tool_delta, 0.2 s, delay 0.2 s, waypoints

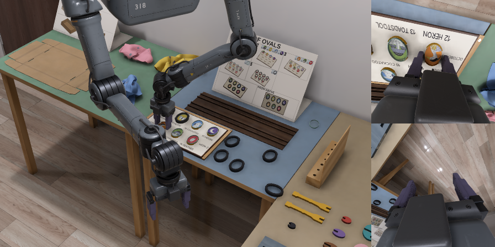R -49 1114 972, 0 100 0, -90 0 -43, 94. L -97 1336 1636, -1 100 1, -82 -1 57, 48. Base. Camera 1361, 0 63 77, 100 0 0

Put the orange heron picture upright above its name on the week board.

R500500500 L498489485501499500501 B500500500
